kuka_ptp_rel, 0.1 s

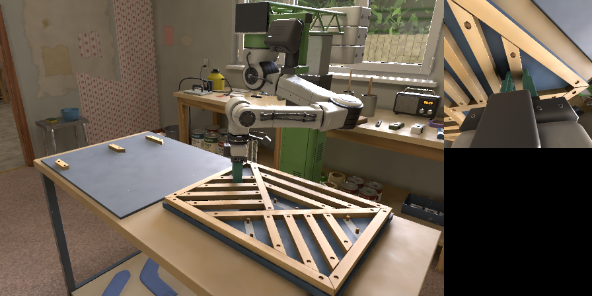R joints -87 78 94 124 -78 -93 8, 633 138 37, 0 0 -100, -70 -71 0, 21. Torso joints 351. Base. Camera 1324 698 468, -69 -63 -35, -67 74 0

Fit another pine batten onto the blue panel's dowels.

PTP_REL {A1 0.10, A2 0.02, A3 -0.05, A4 -0.09, A5 -0.06, A6 -0.03, A7 0.01}
GRIP(36.3)
